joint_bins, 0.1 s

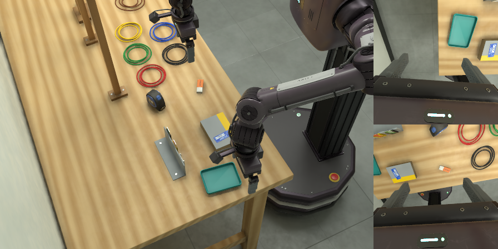R joints 122 17 -114 90 -76 30 160, 507 -65 288, 0 0 -100, 0 -100 0, 110. L joints -39 132 20 100 -58 26 129, 480 383 206, 0 0 -100, 0 -100 0, 110. Torso joints 766. Camera 758 942 1363, -12 -55 -83, -95 30 -6

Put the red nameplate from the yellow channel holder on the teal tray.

127 129 128 129 132 125 125 162 128 128 128 128 128 128 128 255 128
